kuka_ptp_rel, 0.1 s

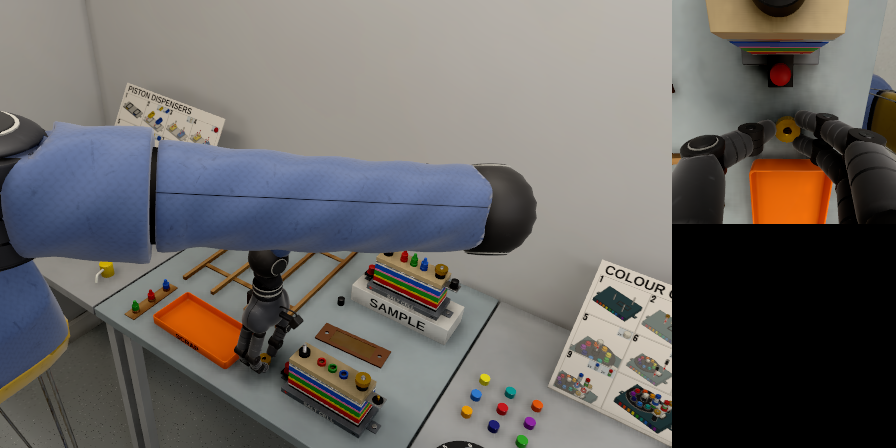R joints 82 45 -119 122 -62 -21 -13, 522 -229 31, -2 1 -100, -100 7 2, 19, tips 0 -20 176, 15 21 178, -15 21 178. Torso joints 903. Base. Camera -131 -750 948, 72 41 -56, 54 -84 7

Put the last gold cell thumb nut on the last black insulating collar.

PTP_REL {A1 0.51, A2 0.18, A3 0.26, A4 0.57, A5 -0.57, A6 0.36, A7 0.49}
GRIP(4.4)
